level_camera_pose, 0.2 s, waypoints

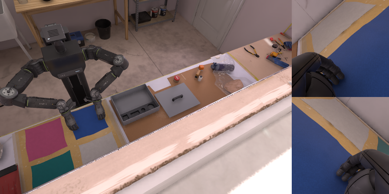R -439 1233 557, 8 100 2, 51 -2 -86, 39, tips 13 15 104, 18 67 105, 3 66 105, -10 67 102, -23 69 92. L -283 1233 639, -7 100 -5, -41 2 91, 39, tips 13 -15 104, 18 -67 105, 4 -65 105, -10 -67 102, -23 -69 92. Base. Camera 1248, 6 83 56, 100 -7 0
R390808389508600502551498414039t500500500i500500500m500500500r500500500l500500500 L429808410493600495459502591039t500500500i500500500m500500500r500500500l500500500 B500500500

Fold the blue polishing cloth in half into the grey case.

R390808389508600502551498414047t500493500i500501500m500504500r500501500 L429809409493600495459502591049t500506500i500499500m500493501r500499500l500499500
